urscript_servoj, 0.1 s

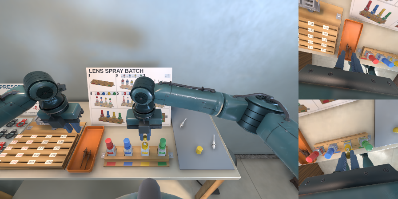R joints 74 12 -81 97 76 -97 82, 401 16 940, -2 0 -100, 1 -100 0, 13. L joints 46 57 -42 118 68 -104 -132, 417 279 963, 11 1 -99, 2 -100 -1, 20. Torso joints 424. Base. Head 0 40. Camera 114 0 1361, 76 0 -64, 0 -100 0
servoj([1.2880, 0.2177, -1.4136, 1.6954, 1.3214, -1.7002, 1.4275]) # right
rq_move(225) # right
servoj([0.8006, 0.9866, -0.7331, 2.0559, 1.1893, -1.8180, -2.2961]) # left
rq_move(208) # left
set_torso([0.424])
set_base([0.000, 0.000, 0.0000])
set_head([0.0012, 0.7000])

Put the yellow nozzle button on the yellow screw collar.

servoj([1.2608, 0.2151, -1.4327, 1.6864, 1.2915, -1.6725, 1.4218]) # right
rq_move(238) # right
servoj([0.7998, 0.9872, -0.7328, 2.0560, 1.1896, -1.8168, -2.2966]) # left
set_base([0.000, 0.000, 0.0001])
set_head([-0.0007, 0.6998])
